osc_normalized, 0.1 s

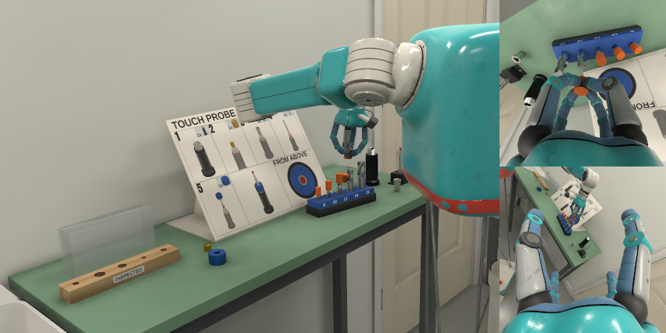R 378 -257 309, 16 97 -17, 97 -19 -14, 126, tips 0 -73 123, 72 0 123, 0 72 123, -72 0 123. L 447 232 142, 17 6 -98, -90 43 -13, 15, tips 0 10 122, 13 0 123, 0 -18 123, -14 0 122. Base. Camera -952 546 493, 97 -4 -26, -6 -100 -6

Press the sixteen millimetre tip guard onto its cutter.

[0.000, 0.000, 0.000, 0.000, 0.000, 0.000, -1.00, 0.000, 0.000, 0.000, 0.000, 0.000, 0.000, 0.000, 0.000, 0.000, 0.000, 0.000, 0.000, -0.004, -0.005, -0.022, 0.000, 0.000, 0.000, 0.99, 0.000, 0.025, 0.025, 0.037, 0.000, 0.044, 0.000, -0.037, 0.044, -0.031, 0.000, 0.037, 0.000, 0.000, 0.000]
